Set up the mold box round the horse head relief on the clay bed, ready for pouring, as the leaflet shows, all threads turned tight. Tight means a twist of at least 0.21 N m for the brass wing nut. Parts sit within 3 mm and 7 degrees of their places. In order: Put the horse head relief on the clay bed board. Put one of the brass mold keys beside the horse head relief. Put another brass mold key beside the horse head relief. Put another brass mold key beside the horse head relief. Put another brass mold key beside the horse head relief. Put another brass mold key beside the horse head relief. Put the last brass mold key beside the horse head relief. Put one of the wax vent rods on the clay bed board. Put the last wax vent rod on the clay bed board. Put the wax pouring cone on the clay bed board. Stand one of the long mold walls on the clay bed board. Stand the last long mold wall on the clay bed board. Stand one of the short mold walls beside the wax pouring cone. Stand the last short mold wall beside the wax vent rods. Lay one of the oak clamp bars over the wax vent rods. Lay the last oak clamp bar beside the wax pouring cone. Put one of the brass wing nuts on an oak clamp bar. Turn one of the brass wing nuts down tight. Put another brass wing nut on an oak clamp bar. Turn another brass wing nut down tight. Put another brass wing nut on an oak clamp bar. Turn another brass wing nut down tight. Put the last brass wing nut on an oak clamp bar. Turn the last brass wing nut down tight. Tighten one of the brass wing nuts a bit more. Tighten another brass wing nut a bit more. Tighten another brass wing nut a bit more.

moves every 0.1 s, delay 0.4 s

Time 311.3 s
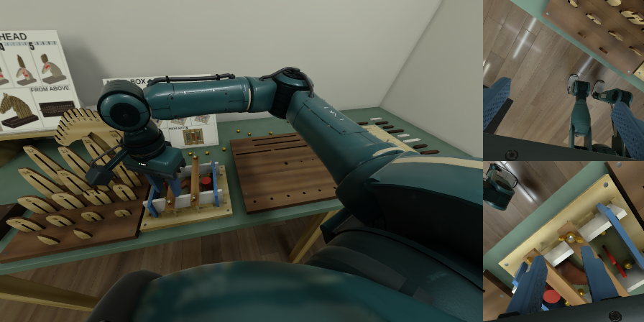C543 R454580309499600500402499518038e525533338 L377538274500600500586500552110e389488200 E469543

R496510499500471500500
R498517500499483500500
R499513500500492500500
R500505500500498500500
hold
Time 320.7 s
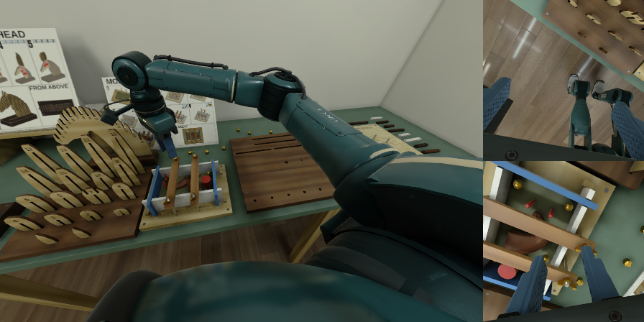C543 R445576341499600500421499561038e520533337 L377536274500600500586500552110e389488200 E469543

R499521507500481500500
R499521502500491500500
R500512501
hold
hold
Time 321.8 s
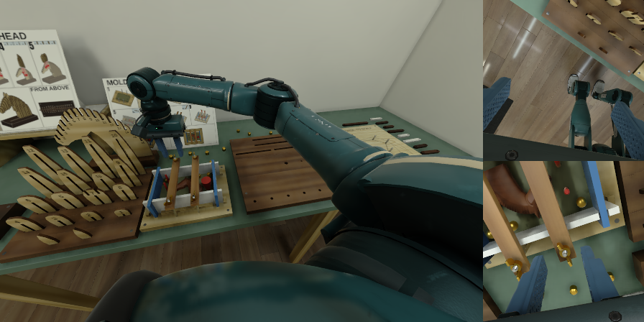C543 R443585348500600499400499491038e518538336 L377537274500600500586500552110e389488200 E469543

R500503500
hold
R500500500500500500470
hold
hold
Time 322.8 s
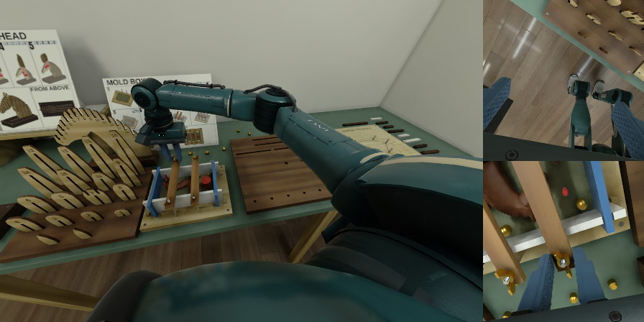C543 R443591349500600499400499492018e518541336 L377537274500600500586500552110e389488200 E469543

R500500500501541500500
R500500500501552500500
R500499500500554500500e500499500
R500499500500554500500
R500499500500554500500
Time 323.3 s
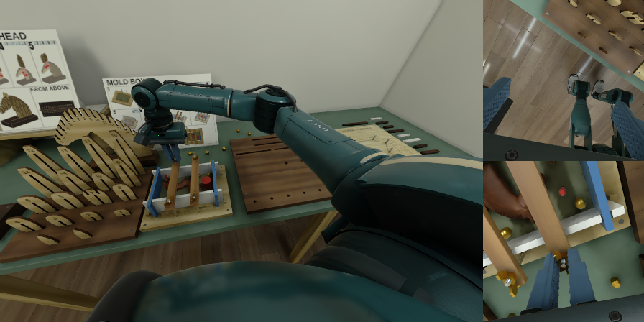C543 R443591349499600499400500503012e518541336 L377537274500600500586500552110e389488200 E469543

R500499500500555500500
R500499500500555500500e500498500
R500499500500555500500
R500499500500552500500
R500499500500535500500
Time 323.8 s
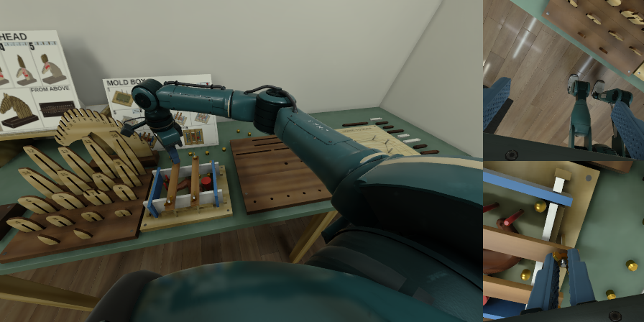C543 R443592349499600499444500583012e518542336 L377538274500600500586500552110e389488200 E469543

R500499500500516500500
hold
hold
R500499500500503500525
hold
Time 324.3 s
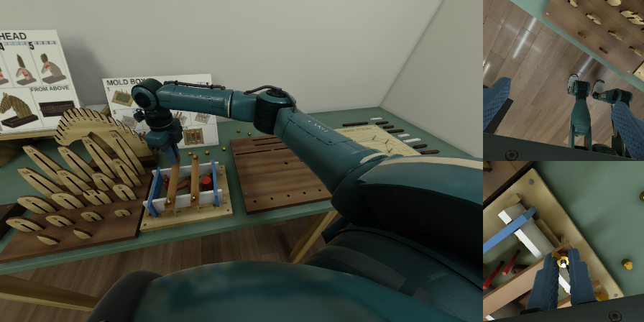C543 R443591349499600499523501597012e518542336 L377537274500600500586500552110e389488200 E469543

hold
R500501499500502500500
hold
hold
R500499500
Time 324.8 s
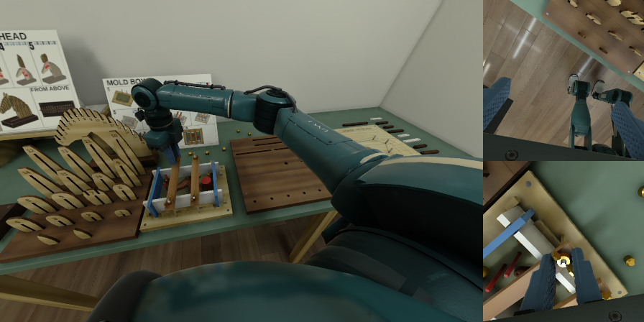C543 R443591349499600499526501596024e518542336 L377537274500600500586500552110e389488200 E469543

R500494500
R500486500500499500500
R502476501500493500500
R504471501500485500500
R508479501500474500500
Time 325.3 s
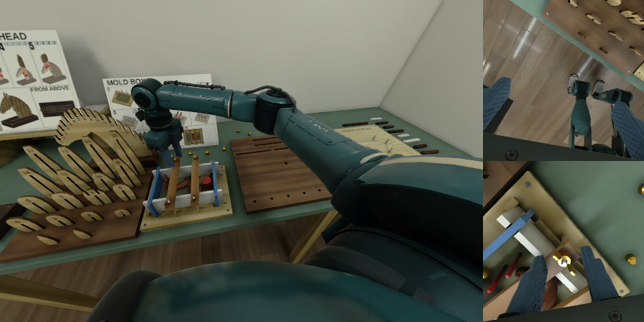C543 R443591349499600499528501596038e518542336 L377537274500600500586500552110e389488200 E469543

R510492501500464499500
R512500502500459499500e510496504
R511501503500459499500
R511500502500459500500
R512500502499459500500
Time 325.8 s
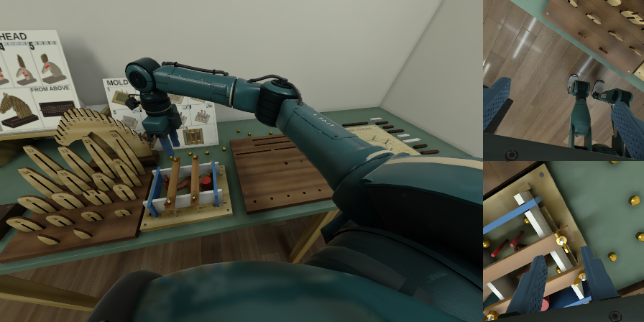C543 R445580349499600499500501600038e519537336 L377537274500600500586500552110e389488200 E469543

R512500502500459500500
R512500502500459500500
R511500502500458500500
R511500502499459499500
R511501502500460499500e510498502 Le501500500
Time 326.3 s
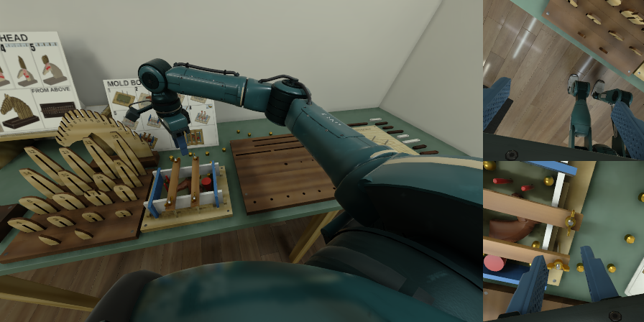C543 R451581350499600499432500574038e525537338 L377538274500600500586500552110e388489200 E469543

R510502502500463500500e511497502
R507509501500474500500
R504516500499485500500
R502514500499494500500
R501506500500498500500
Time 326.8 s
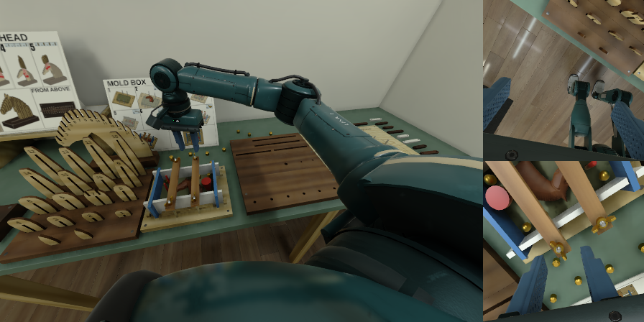C543 R457581351499600500400499509038e531538340 L377538274500600500586500552110e389488200 E469543

hold
hold
R500506501500503500500
R499512501500506500500
R499515501500507500500
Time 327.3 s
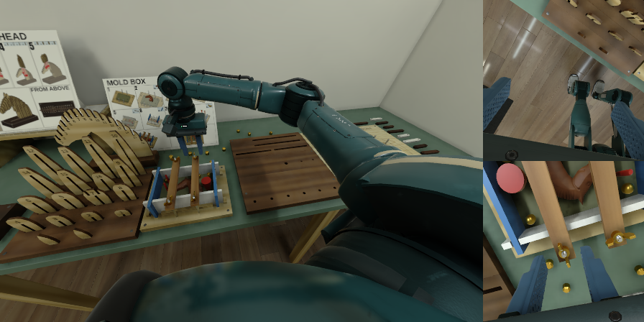C543 R459586351499600499401499488038e534539340 L377537274500600500586500552110e389488200 E469543

R499513500500506500500
R500508500500504500500
hold
hold
R500500500500500501471
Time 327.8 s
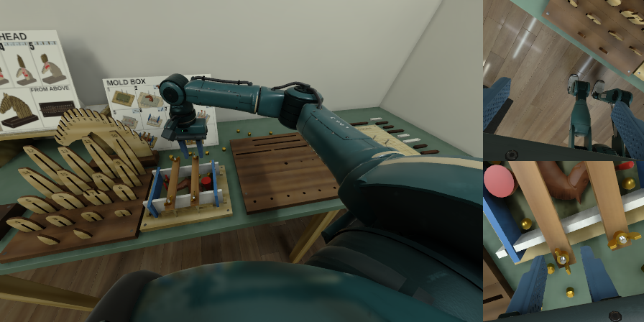C543 R459590352499600499400499496038e533541340 L377537274500600500586500552110e389488200 E469543

hold
hold
hold
hold
hold
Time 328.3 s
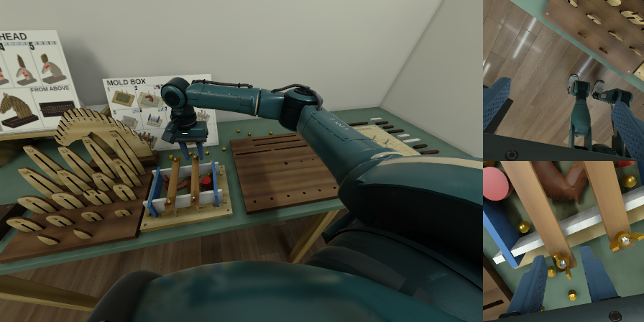C543 R459592352499600499400499499037e534542340 L377538274500600500586500552110e389488200 E469543

R499500500500504500495
R499500500500521500500
R499500500500539500500
R499500500500549500500e498499500
R500500500500553500504
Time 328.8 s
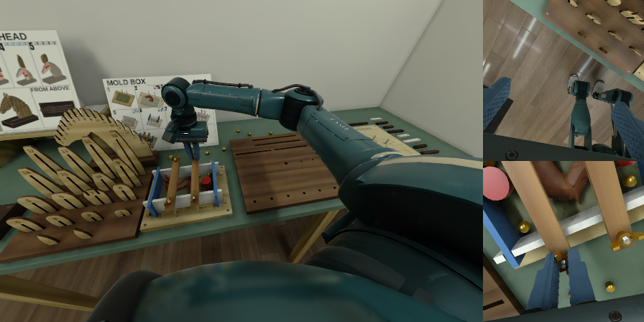C543 R459592352499600499400499499012e534542340 L377537274500600500586500552110e389488200 E469543

R500500500500553500500
R500500500500553500500
R500500499500552500500
R500500499500553500500e500499500
R500500499499554500500
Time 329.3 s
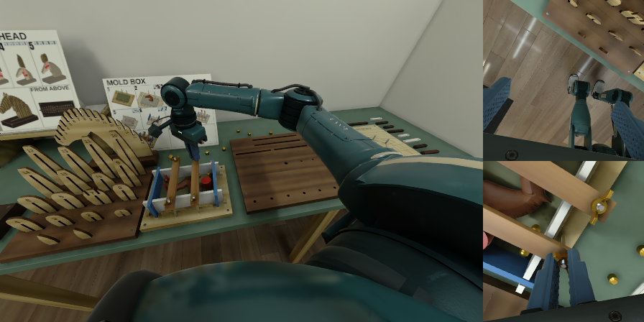C543 R459591352499600499420500560011e534542340 L377537274500600500586500552110e389488200 E469543

R500500499499550501500
R499500499500533501500
R500500499500515500490
R500500499499506500500
hold
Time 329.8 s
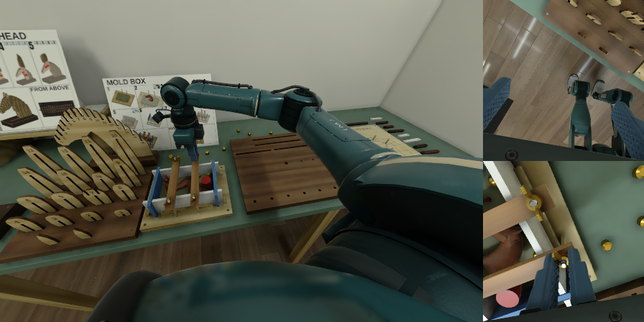C543 R459591352499600499508501600013e534543340 L377537274500600500586500552110e389488200 E469543

hold
hold
R500500499500503500525
hold
hold
hold
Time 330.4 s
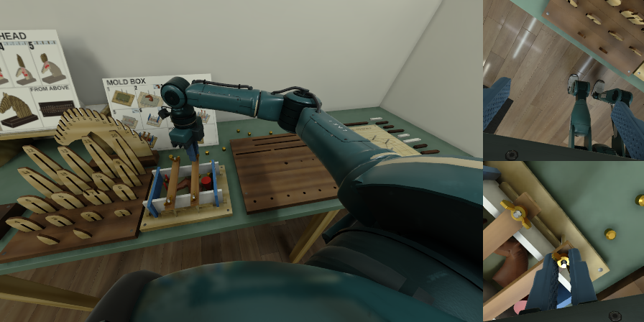C543 R459591352499600499526501597013e533544340 L377537274500600500586500552110e389488200 E469543

hold
hold
R500496500
R500488500
R501477500
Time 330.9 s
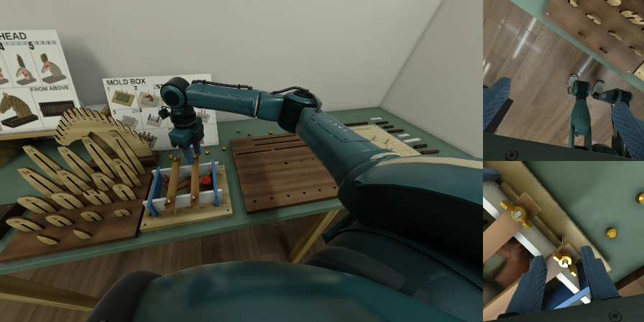C543 R459591352499600499528501596038e533544340 L377537274500600500586500552110e389488200 E469543

R503467498
R512461494500500500532e510480502 Le500499500
R524460487e524478502
R535465483e534478502
R541474479e540481500
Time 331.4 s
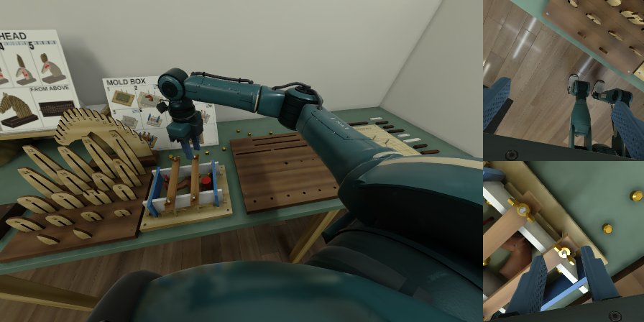C543 R459585352499600499529501596038e533542340 L377537274500600500586500552110e389488200 E469543

R538480480e540484498
R530488484e529489497
R519492491499500500500e519490497
R508497496
hold
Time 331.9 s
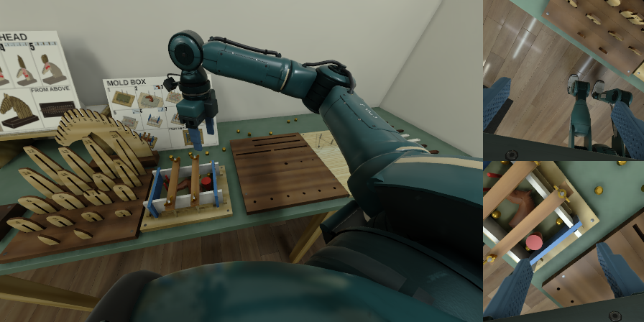C543 R474567344499600500528500596070e546531341 L377538274500600500586500552110e389488200 E469543

hold
R500500500
hold
hold
hold
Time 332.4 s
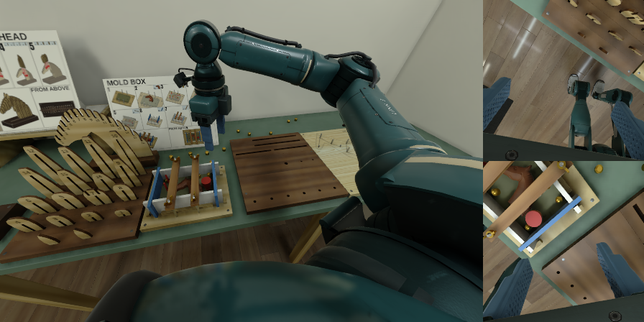C543 R481564340499600499529501596070e555527340 L377538274500600500586500552110e389488200 E469543

hold
hold
hold
hold
hold
